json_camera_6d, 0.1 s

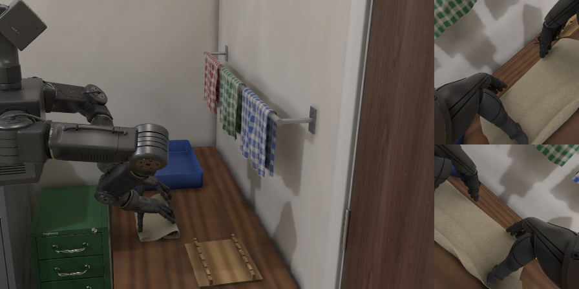R -187 240 1594, 19 86 47, 92 -33 22, 81, tips 13 -10 103, 18 87 105, 3 89 106, -11 90 102, -23 87 86. L -205 194 1725, 26 93 25, -96 26 1, 81, tips 12 17 101, 18 -86 105, 3 -87 105, -11 -88 102, -23 -86 87. Base. Camera 781, 2 -94 -33
{"right": {"position": [-0.187, 0.240, 1.594], "rotation": [-0.342, -0.394, 0.853, 0.919, -0.328, 0.217], "gripper": 0.081, "thumb": [0.013, -0.010, 0.103], "index": [0.018, 0.087, 0.105], "middle": [0.003, 0.089, 0.106], "ring": [-0.011, 0.090, 0.102], "little": [-0.023, 0.087, 0.086]}, "left": {"position": [-0.205, 0.194, 1.725], "rotation": [0.055, 0.244, -0.968, -0.965, 0.263, 0.012], "gripper": 0.081, "thumb": [0.012, 0.017, 0.101], "index": [0.018, -0.086, 0.105], "middle": [0.003, -0.087, 0.105], "ring": [-0.011, -0.088, 0.102], "little": [-0.023, -0.086, 0.087]}, "base": [0.000, 0.000, 0.000]}

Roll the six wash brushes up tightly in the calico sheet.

{"right": {"position": [-0.189, 0.240, 1.593], "rotation": [-0.341, -0.393, 0.854, 0.921, -0.322, 0.220], "gripper": 0.080, "thumb": [0.013, -0.010, 0.104], "index": [0.018, 0.089, 0.105], "middle": [0.004, 0.090, 0.106], "ring": [-0.011, 0.090, 0.102], "little": [-0.023, 0.088, 0.085]}, "left": {"position": [-0.207, 0.194, 1.725], "rotation": [0.058, 0.241, -0.969, -0.971, 0.238, 0.001], "gripper": 0.081, "thumb": [0.012, 0.013, 0.103], "index": [0.018, -0.089, 0.104], "middle": [0.003, -0.089, 0.105], "ring": [-0.011, -0.090, 0.102], "little": [-0.024, -0.088, 0.085]}, "base": [0.000, 0.000, 0.000]}
